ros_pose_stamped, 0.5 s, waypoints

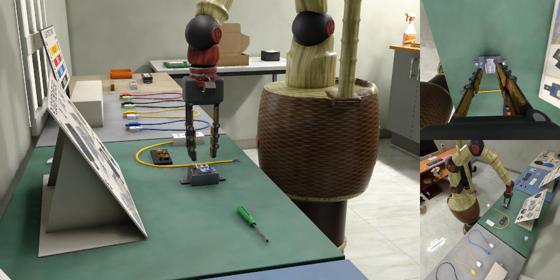R 384 416 81, 1 0 -100, 97 23 1, 39. Base. Camera 377 1470 419, -1 -96 -29, -100 1 -1
pose: {position: {x: 0.3840, y: 0.4164, z: 0.0810}, orientation: {x: 0.621, y: 0.783, z: 0.004, w: 0.006}}
gripper: {position: 0.0387}
base: {forward: 0.0000, left: 0.0000, turn_left: 0.000}

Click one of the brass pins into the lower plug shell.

pose: {position: {x: 0.4302, y: 0.3700, z: 0.0856}, orientation: {x: 0.401, y: 0.916, z: -0.013, w: -0.024}}
gripper: {position: 0.0137}
base: {forward: 0.0000, left: -0.0001, turn_left: 0.000}
